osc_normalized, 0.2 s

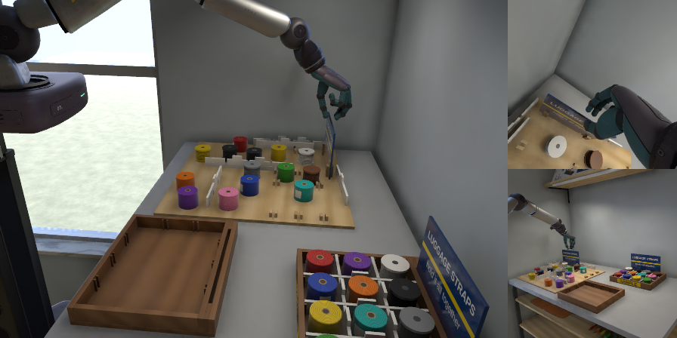R 794 179 160, 0 0 -100, 100 -9 0, 15, tips 15 32 124, 24 62 125, 6 61 126, -10 40 66, -21 39 60. Base. Camera 576 -857 455, 1 91 -41, 100 0 2

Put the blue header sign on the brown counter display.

[0.001, -0.004, -0.073, 0.012, 0.001, 0.000, 0.70, 0.000, 0.000, 0.000, 0.000, 0.000, 0.000, 0.000, 0.000, 0.000, 0.000, 0.000, 0.000, 0.000, 0.000, 0.000, 0.000, 0.000, 0.000]
